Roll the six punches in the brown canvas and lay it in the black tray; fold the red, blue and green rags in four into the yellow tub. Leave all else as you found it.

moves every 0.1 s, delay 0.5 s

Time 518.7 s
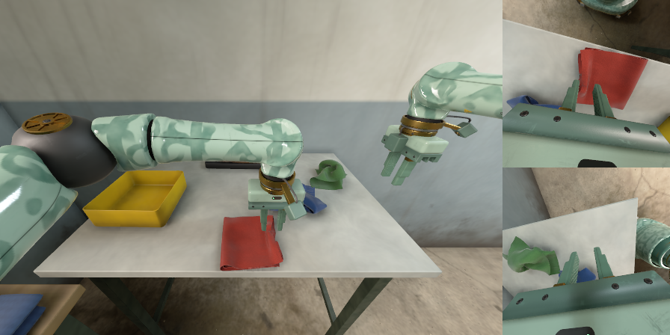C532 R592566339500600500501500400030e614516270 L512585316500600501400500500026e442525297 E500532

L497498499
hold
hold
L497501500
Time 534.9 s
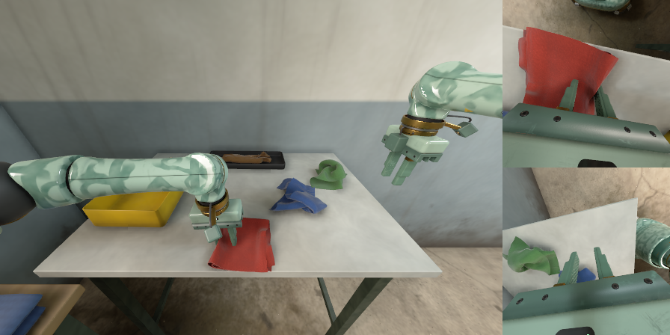C532 R592566339500600500501500400030e614516270 L484600316513599499401513505031e409539293 E500532

L503501500500500496496
L504501500500500495500
L503501499500500495496
L503501499
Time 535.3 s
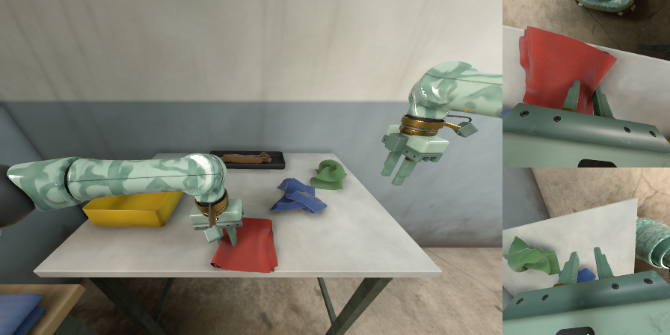C532 R592566339500600500501500400030e614516270 L485600316517599499402517505018e408540293 E500532

L503501499500500499497
L504501499
L503500500500500499497
L503500500
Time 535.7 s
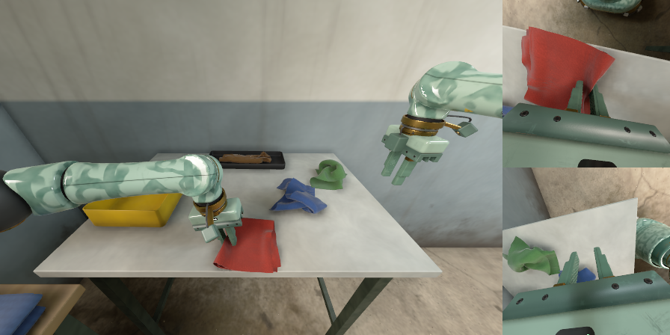C532 R592566339500600500501500400030e614516270 L487600316523597499403523505011e406542292 E500532

L502501499
L502501499
L502501499
L501502499500500501490
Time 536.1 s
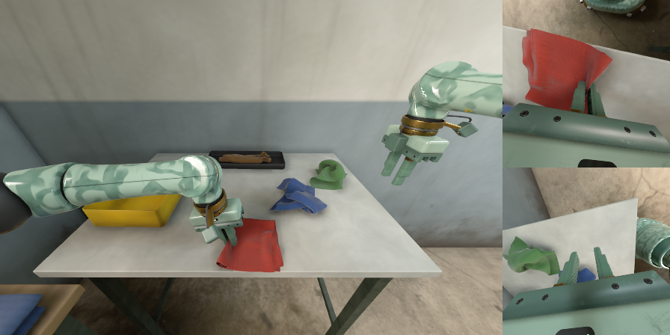C532 R592566339500600500501500400030e614516270 L488600316524597499403524505004e406543292 E500532

hold
hold
hold
hold
